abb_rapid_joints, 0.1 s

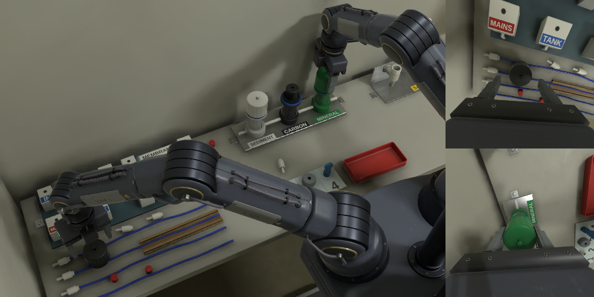R joints -43 64 -52 78 30 59 93, 551 -81 123, 0 0 -100, -99 15 0, 58. L joints 55 42 -4 62 -10 59 -43, 355 677 84, 0 0 -100, 18 -98 0, 80. Torso joints 569. Base. Camera -337 638 1281, 55 -24 -80, -41 -91 0
T_ROB_R: MoveAbsJ [-42.9,64.3,-51.7,78.1,30.4,58.6,92.9], vmax, fine, tool0;
T_ROB_R: g_MoveTo 58.4;
T_ROB_L: MoveAbsJ [54.6,42.4,-3.7,62.3,-9.7,58.6,-42.8], vmax, fine, tool0;
T_ROB_L: g_MoveTo 80.4;
Set_torso [568.7];
Set_base [0.0,0.0,0.0];

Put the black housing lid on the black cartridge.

T_ROB_R: MoveAbsJ [-42.9,64.6,-51.9,77.7,30.2,59.1,93.6], vmax, fine, tool0;
T_ROB_R: g_MoveTo 50.7;
T_ROB_L: MoveAbsJ [54.9,44.5,-3.7,62.5,-9.7,56.4,-42.7], vmax, fine, tool0;
